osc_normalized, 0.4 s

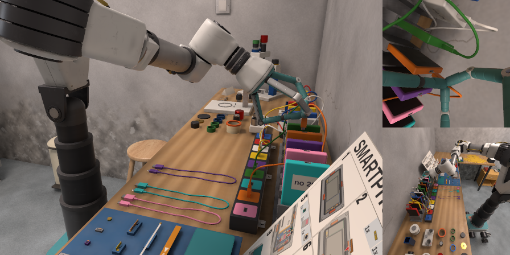R 725 -111 188, 80 -1 -60, 59 -10 80, 0, tips 0 -5 164, 5 1 168, -8 2 168. Base. Camera 611 -766 409, -23 90 -36, 97 25 -1

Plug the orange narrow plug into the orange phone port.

[0.029, -0.013, -0.022, 0.000, 0.000, 0.000, 1.00, 0.000, 0.000, 0.000, 0.000, 0.000, 0.000, 0.000, 0.000, 0.000, 0.000, 0.000, 0.000]
